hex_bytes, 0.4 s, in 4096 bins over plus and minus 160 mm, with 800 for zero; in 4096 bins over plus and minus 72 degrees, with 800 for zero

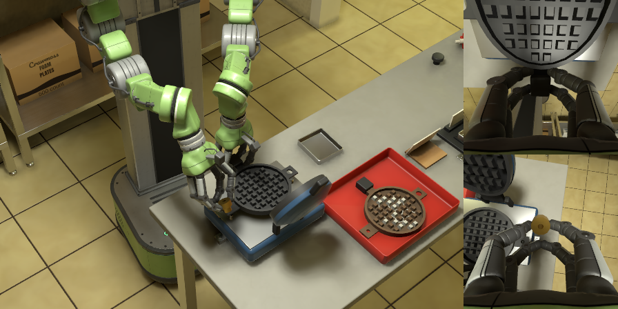R -29 1212 981, 37 85 -38, -68 -3 -73, 22, tips 18 -19 146, 18 19 147, -18 6 142, -18 -5 142. L 9 1287 1166, 3 100 -2, -79 1 -61, 17, tips 19 16 145, 18 -17 145, -18 -21 146, -18 20 145. Base. Camera 1390, 0 73 68, 100 0 0

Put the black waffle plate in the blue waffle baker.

800800800800800800F1C80080080080080080080080080080080080083E7F18428067FA808FB17F680080D80080080080080080080080B814800800800
